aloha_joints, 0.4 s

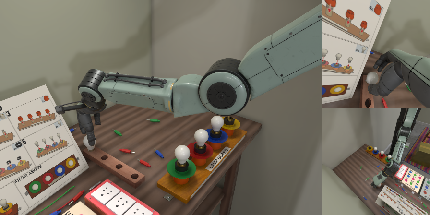R joints 4 42 45 -28 -60 51, 814 -122 934, 0 0 -100, 69 -72 0, 57, tips 19 18 148, 31 94 150, 9 94 149, -13 49 79. Torso joints 787. Base. Camera 347 495 1447, 28 -83 -48, -95 -32 1
[0.073, 0.727, 0.780, -0.483, -1.050, 0.884, 0.49, 0.019, 0.018, 0.148, 0.031, 0.094, 0.150, 0.009, 0.094, 0.149, -0.013, 0.049, 0.079, 0.787, 0.000, 0.000, 0.000]

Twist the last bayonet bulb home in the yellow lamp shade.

[0.073, 0.735, 0.724, -0.498, -1.007, 0.911, 0.49, 0.019, 0.018, 0.148, 0.031, 0.094, 0.150, 0.009, 0.094, 0.149, -0.013, 0.049, 0.079, 0.787, 0.000, 0.000, 0.000]
